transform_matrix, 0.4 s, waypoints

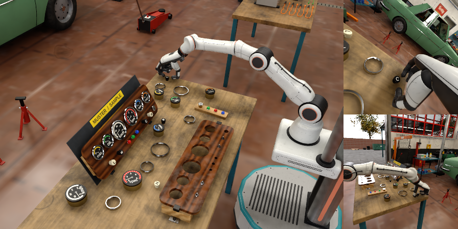R 900 -125 4, -1 0 -100, 100 0 -1, 25, tips 23 34 155, 24 98 157, 9 62 105, -14 57 94, -30 55 84. Base. Camera 227 1493 1114, 29 -73 -62, -92 -39 3
matrix: 0.001 1.000 -0.007 0.900 1.000 -0.001 -0.003 -0.125 -0.003 -0.007 -1.000 0.004; gripper: 0.025; thumb: 0.023 0.034 0.155; index: 0.024 0.098 0.157; middle: 0.009 0.062 0.105; ring: -0.014 0.057 0.094; little: -0.030 0.055 0.084
base: 0.000 0.000 0.000

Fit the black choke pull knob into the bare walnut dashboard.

matrix: 0.000 1.000 -0.007 0.899 1.000 0.000 -0.004 -0.106 -0.004 -0.007 -1.000 0.005; gripper: 0.011; thumb: 0.024 0.046 0.152; index: 0.025 0.086 0.153; middle: 0.009 0.062 0.102; ring: -0.014 0.058 0.090; little: -0.030 0.056 0.081
